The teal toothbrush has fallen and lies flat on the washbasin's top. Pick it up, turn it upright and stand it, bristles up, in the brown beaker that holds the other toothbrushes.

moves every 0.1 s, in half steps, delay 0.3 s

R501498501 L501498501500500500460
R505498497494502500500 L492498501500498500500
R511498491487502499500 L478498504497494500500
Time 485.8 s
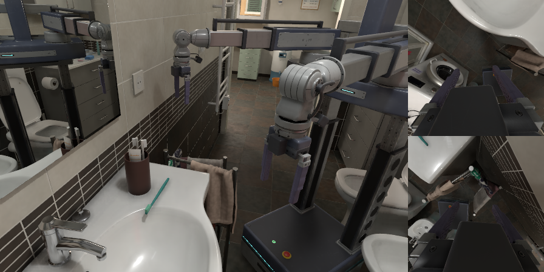C528 R483596515500600500449500586080e507533522 L548596371500600500450500586080e567533387

R520494483477504499500 L458498505497488500500
R527490479469508499500 L441498509497484500500
R530486476464510498500 L433498510496480499500
R528480471463510499500 L429498514494480500500
R527474473462510501500 L430498516496480502500
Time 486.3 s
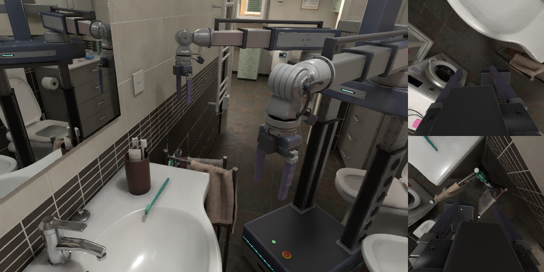C528 R486595513501599488452510587080e509533525 L542596372500600499445501583062e563533388

R527468473462512501500 L429498517496480502500
R525462474460512500500 L430498518496482502500
R521458476462512501500 L432498520496482502500
R519454479462512501500 L432498523495482503500
R517450481463512502500 L432496523495482503500
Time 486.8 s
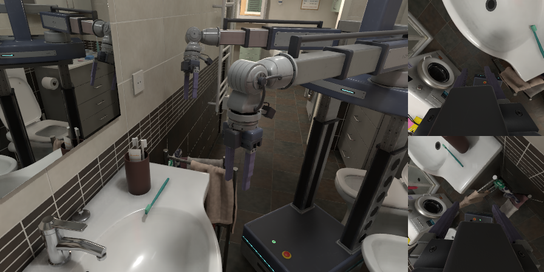C528 R492589505498590456460539583080e518533536 L523596375501600495430504572040e546533392

R516446485463512502500 L432496525497482503500
R516442488463512502500 L435496525497482503500
R515438489462514501500 L434498527496482504500
R512434495462514501500 L435498528496482504500
R513432498463514502500 L434498532496484504500
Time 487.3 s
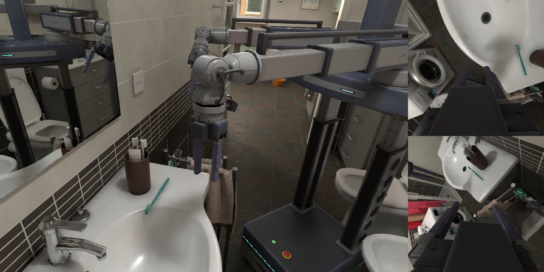C528 R497577500490571430468564570080e527533546 L505595382500600491420505559040e529533399

R511430502463514502500 L435496534496484504500
R512428505463516502500 L437496532497482503500
R509426511463516502500 L438496534497482503500
R509424514463516502500 L437498535496484504500
R508424518463514502500 L438496536498484506500
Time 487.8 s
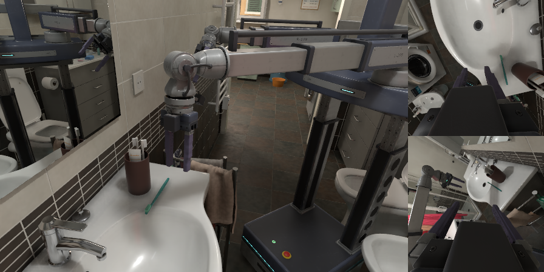C528 R500559500477542412475585547080e539533555 L487595391498599487410504544040e511533409

R511422523463516502500 L439496539498484506500
R510422528463516502500 L440496541498484506500
R510432528468514503500 L450498536496486504500
R507448522476510503500 L463498526497490503500
R505468512486506501500 L481498515500494503500
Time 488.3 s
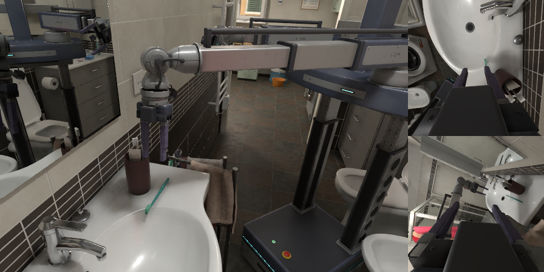C528 R502542504465515407478595523080e548533560 L472595400497599485405502532040e499533417

R504482504 L495496506
R503492500499500501500
hold
hold
hold
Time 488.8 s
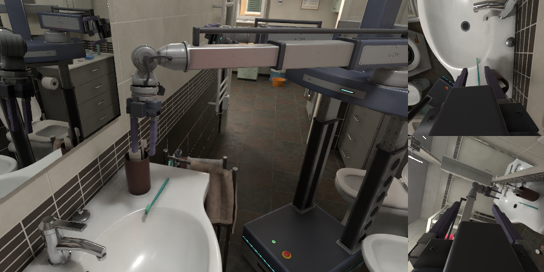C528 R503533508459500409478597510080e554533563 L465595405496599483403500525040e492533423

hold
R504498498
hold
R504498498
hold
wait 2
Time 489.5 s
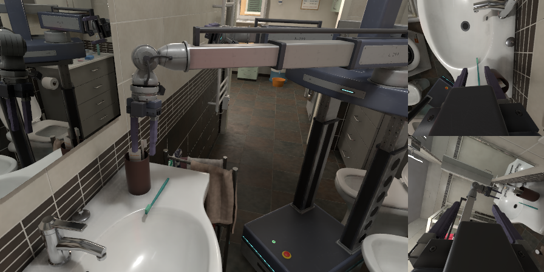C528 R503533508459500409477597510080e554533563 L465595405495599483403500525040e492533423

R503500500 L500502500
R503508500e501512499 L500510500e500512503
R501520499e501524499 L501522501e500524503
R501532499e501536499 L503532500e501536501
R503544500e500542500 L503544500e500542500
R503554500e501546501 L501554499e500546497
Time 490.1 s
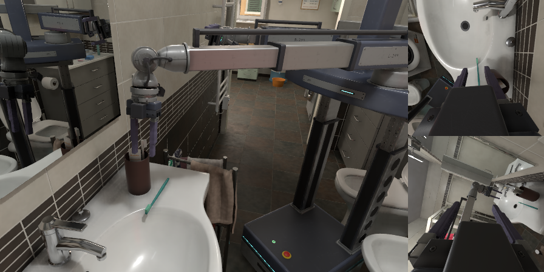C528 R503535508459500409477597510080e554534563 L465596405495599483403500525040e492534423

R501556501e500546500 L501556499e500546497
R500552500e500546500 L501556499e499546499
R501548499e501546499 L501554501e500546500
R503550500e501546499 L501556501e500546500
R503548500e503546500 L501554499e500546500
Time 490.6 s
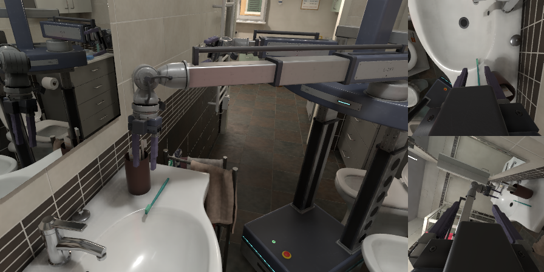C528 R503547508459501409478597511080e554545563 L465608405496599484403500525040e492545422

R503550500e501546499 L501556499e500546500
R501548499e501546499 L501556499e500546500
R501550499e500546500 L501558501e500546500
R501550501e500546500 L503556500e500546500
R503548500e501546501 L503556500e501546501
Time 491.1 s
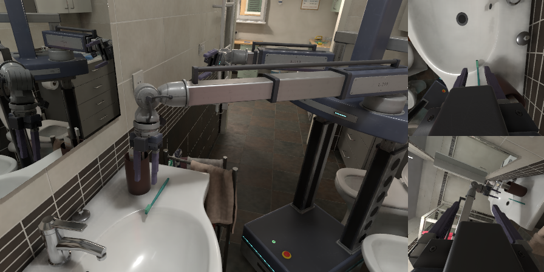C528 R503560508459502409478597512080e554557563 L465620405496599484403500525040e492557422

R503548500e501546499 L501556499e500546500
R501548499e501546499 L500556500e500546500
R500546500e500546500 L500554500e501546501
R501538501e500546500 L501546501e502546504
R503528500e503538500 L503536500e503538505
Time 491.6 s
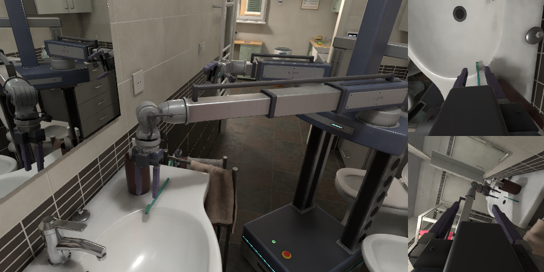C528 R503573508459502409478597512080e554572563 L465634405496599484403500525040e492572422

R503516500e501522499 L503518500e502522504
hold
hold
L500496500
hold
